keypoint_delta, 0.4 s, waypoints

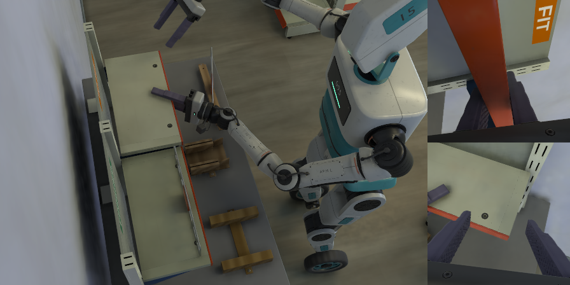R -143 1187 1158, -60 73 -34, -47 2 88, 86. L -171 1297 985, -95 -8 32, 9 -100 2, 25. Base. Camera 2341, 2 85 52, 100 -2 0

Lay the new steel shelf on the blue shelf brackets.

R556557501507513510532528520 L500516501499508498500482497 B499500500
